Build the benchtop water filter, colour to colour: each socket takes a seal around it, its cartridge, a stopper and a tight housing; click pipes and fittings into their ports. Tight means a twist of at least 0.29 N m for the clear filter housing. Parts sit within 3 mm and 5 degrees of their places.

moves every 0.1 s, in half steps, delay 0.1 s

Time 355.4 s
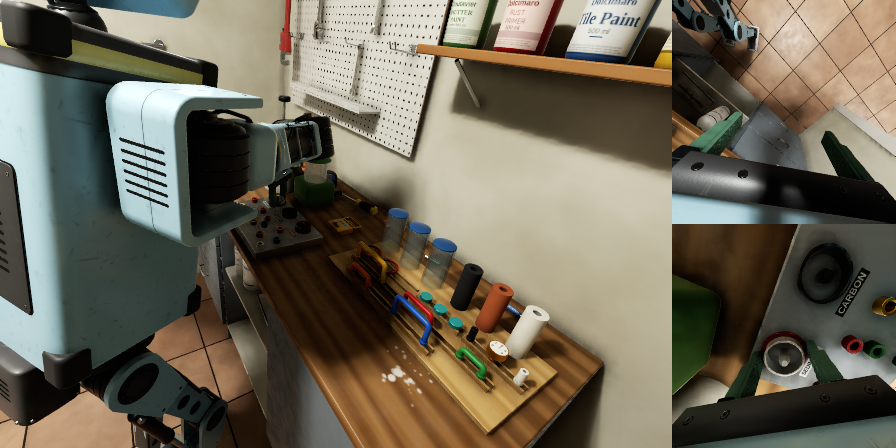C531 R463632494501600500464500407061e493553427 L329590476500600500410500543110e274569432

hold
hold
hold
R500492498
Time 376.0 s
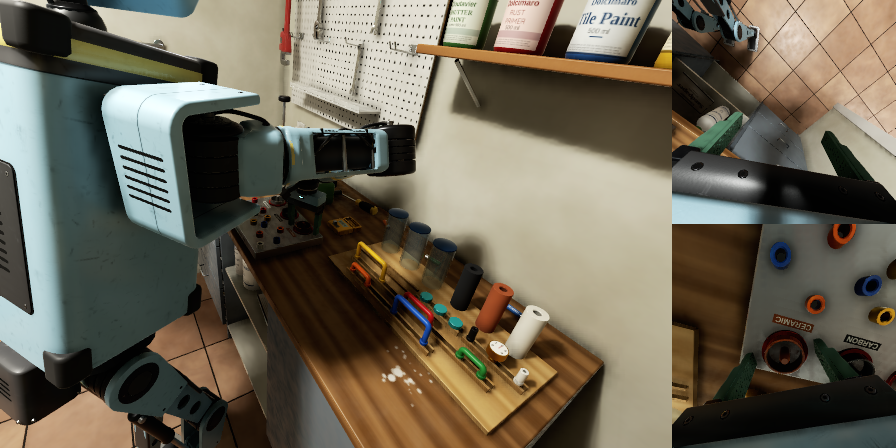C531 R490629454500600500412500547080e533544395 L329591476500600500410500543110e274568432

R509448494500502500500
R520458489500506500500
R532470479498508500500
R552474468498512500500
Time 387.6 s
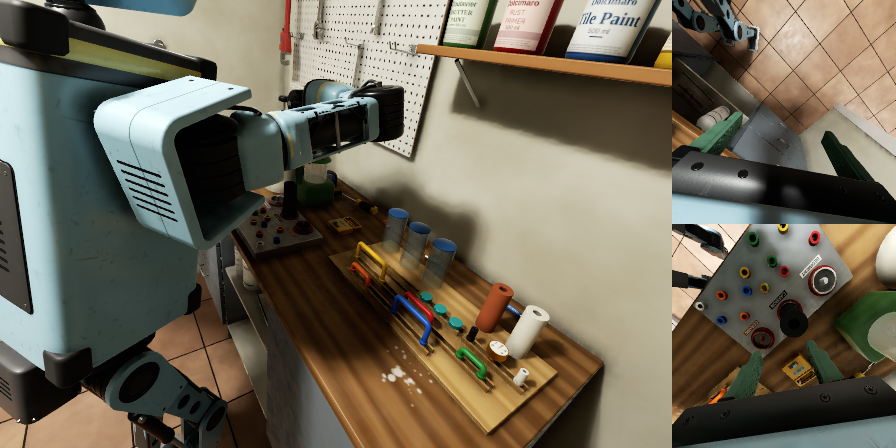C531 R487597466500600500497500600060e528531400 L329591477501600500410500543110e274568431

R593504427e558498411
R596504424e554502404
R596506422
R594504424
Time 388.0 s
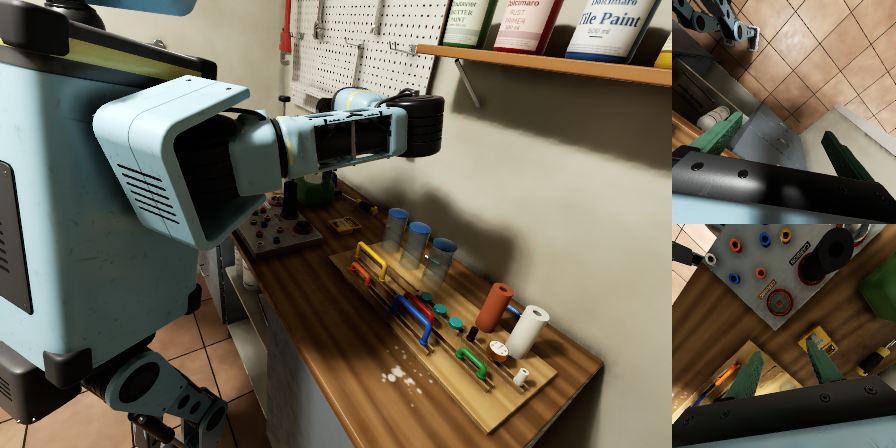C531 R509598449500600500497500600060e540531378 L329591477501600500410500543110e274568431

R594504424
R596504424
R594504424
R594504424e508510409
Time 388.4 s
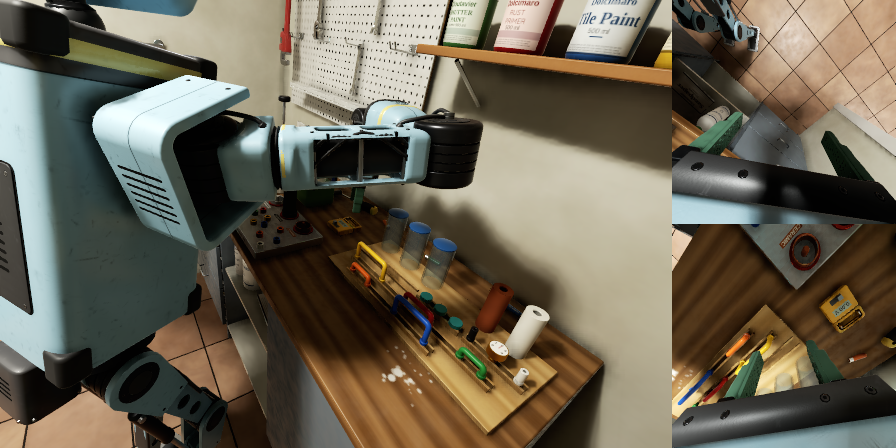C531 R530598432500600500497500600060e545535356 L329591476501600500410500543110e274568431

R594504424e502512413
R595504426e498516420
R596506424e494516429
R596504424
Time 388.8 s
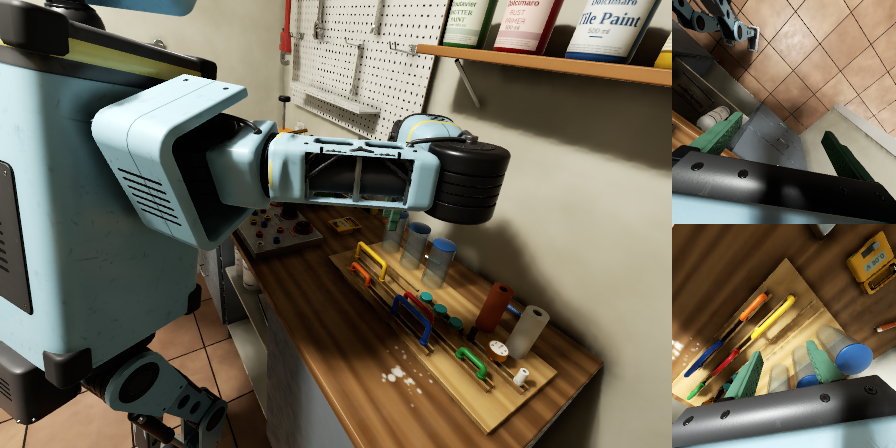C531 R551599415500600500497500600060e545538338 L329591476501600500410500543110e274568431

R596504424
R594506424
R594504424
R595504426
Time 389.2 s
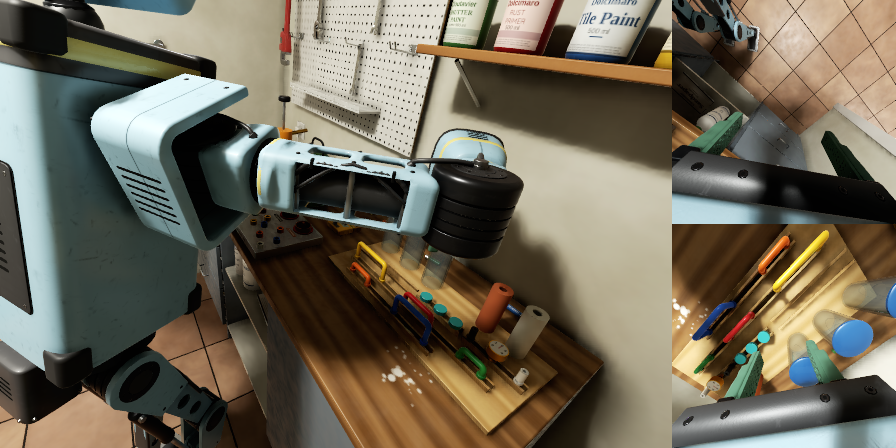C531 R572600398499600500497500600060e543541326 L329591476500600500410500543110e274568431

R596504424
R595504426
R591504427
R584506433
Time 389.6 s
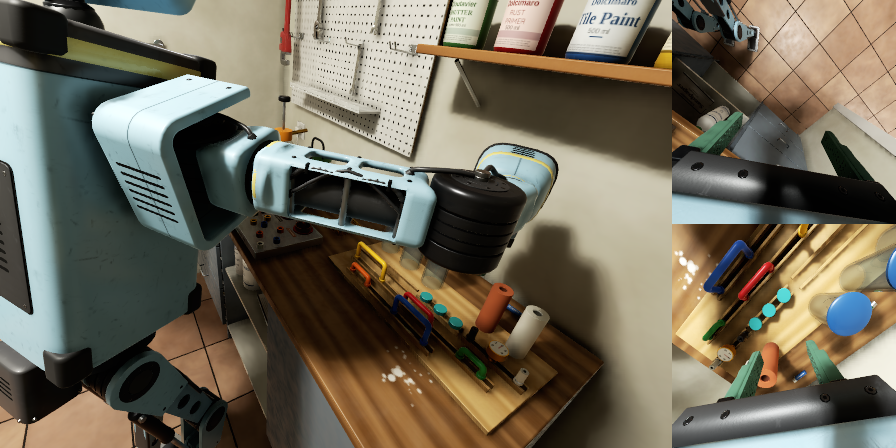C531 R593601381499600500497500600060e542542323 L329591476500600500410500543110e274568431

R562504453
R538504472
R519502487
hold
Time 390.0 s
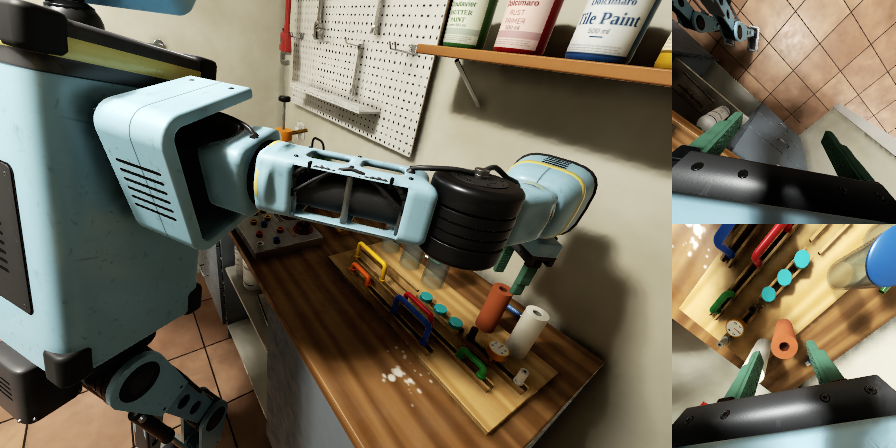C531 R603602373500600500497500600060e542542325 L329591477500600500410500543110e274568431

hold
hold
hold
R500514502
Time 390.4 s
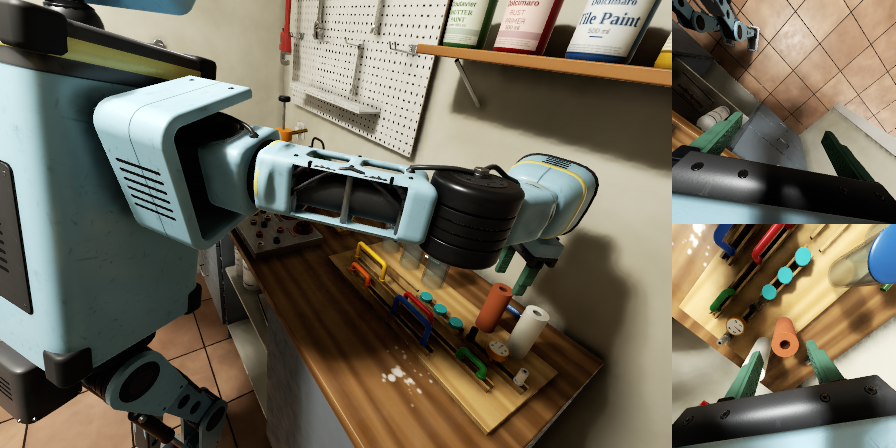C531 R603602374500600500497500600060e542542325 L329591477500600500410500543110e274568431

R501532504
R500552502
R500562502
R502556500
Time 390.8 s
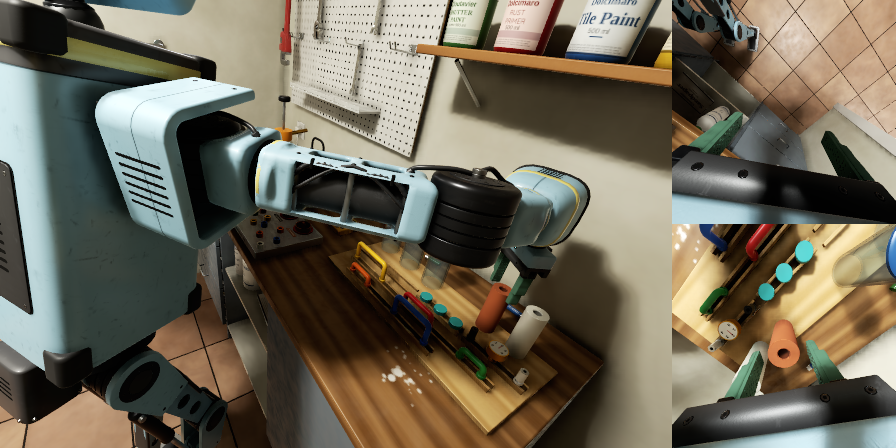C531 R603612374500600500497500600060e543544327 L329591477500600500410500543110e274568431

R500538500
R500518500
R500506500500500500467
hold
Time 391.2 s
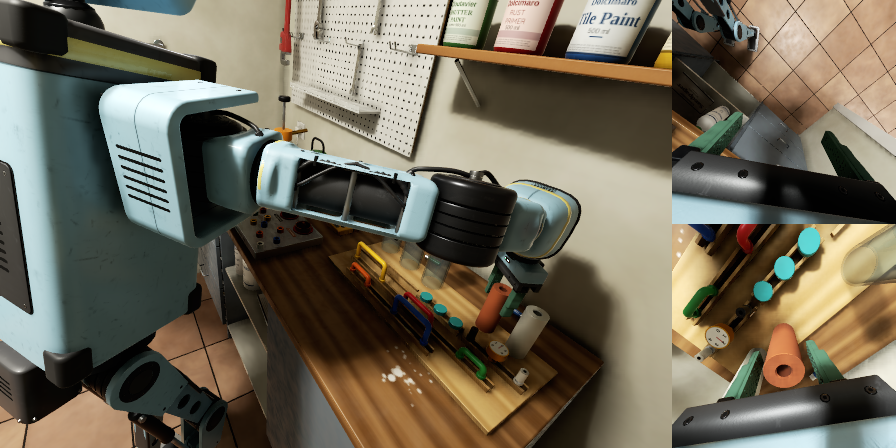C531 R603618374500600500497500600053e543544329 L329591476500600500410500543110e274568431

hold
hold
R500496500
R500482500
R499468502
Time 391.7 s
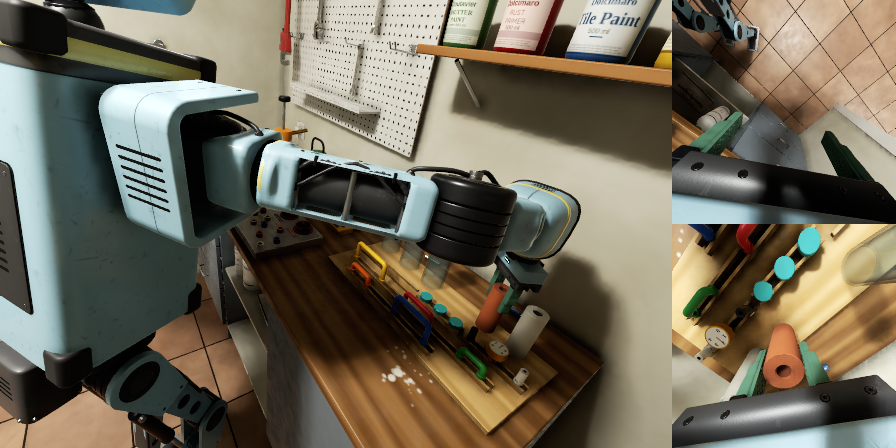C531 R603617374500600500497500600042e543544328 L329591477500600500410500543110e274568431

R489460507
R479458514
R458460529
R437464545
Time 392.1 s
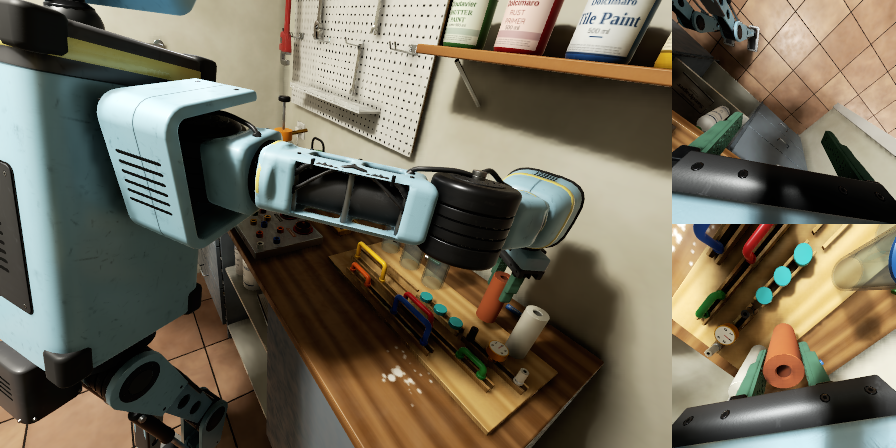C531 R600608376500600500497500600042e542543325 L329591476500600500410500543110e274568431

R420466558
R406468567
R400474571
R399480573
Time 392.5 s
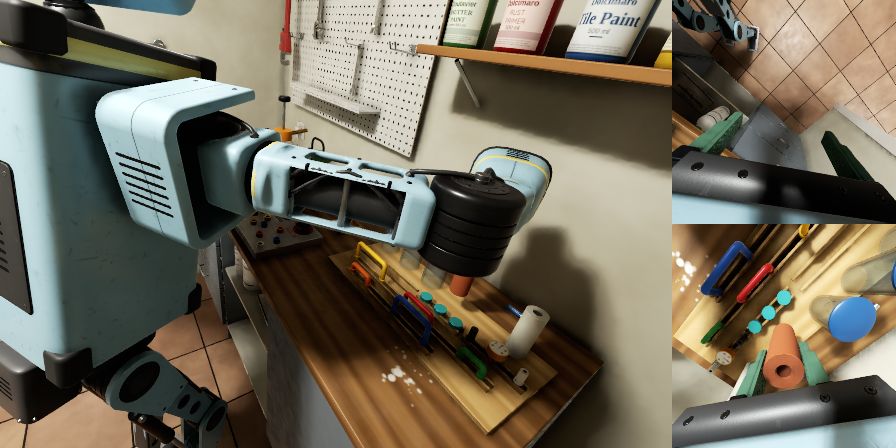C531 R581601390500600500497500600042e542542323 L329591476500600500410500543110e274568431

R399484573
R397486574
R397488572e512486547
R399488571
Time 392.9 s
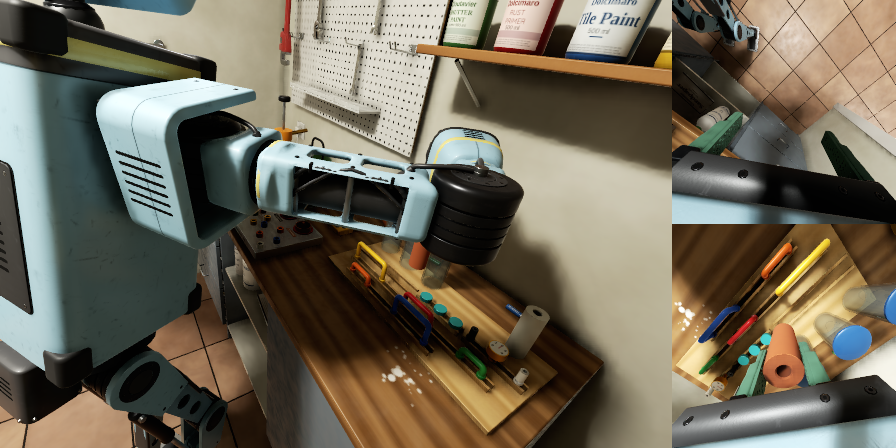C531 R558598406500600499497501600042e544541331 L329591476500600500410500543110e274568431

R401488573
R399494571
R397496574
R397498574e500484591
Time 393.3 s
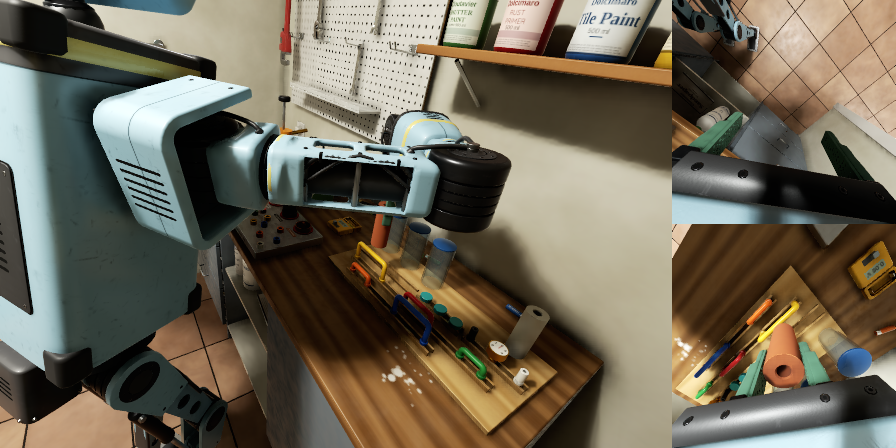C531 R536596422500600500497500600042e546538347 L329591477500600500410500543110e274568431

R399506571e494484597
R400514571e488492598
R400522571e481500602
R402526570e473504604
